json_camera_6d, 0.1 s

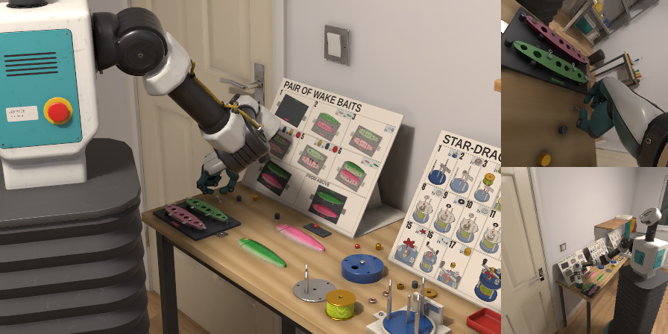R -88 69 2016, -10 82 56, -97 4 -24, 5, tips 18 33 107, 18 61 107, 6 44 74, -10 40 66, -21 38 60. Base. Camera 837, -2 -93 -38
{"arm": {"position": [-0.088, 0.069, 2.016], "rotation": [0.217, 0.572, -0.791, -0.970, 0.040, -0.238], "gripper": 0.005, "thumb": [0.018, 0.033, 0.107], "index": [0.018, 0.061, 0.107], "middle": [0.006, 0.044, 0.074], "ring": [-0.010, 0.040, 0.066], "little": [-0.021, 0.038, 0.060]}, "base": [0.000, 0.000, 0.000]}

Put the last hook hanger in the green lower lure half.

{"arm": {"position": [-0.089, 0.069, 2.016], "rotation": [0.217, 0.572, -0.791, -0.971, 0.040, -0.237], "gripper": 0.005, "thumb": [0.018, 0.033, 0.107], "index": [0.018, 0.061, 0.107], "middle": [0.006, 0.044, 0.074], "ring": [-0.010, 0.040, 0.066], "little": [-0.021, 0.038, 0.060]}, "base": [0.000, 0.000, 0.000]}
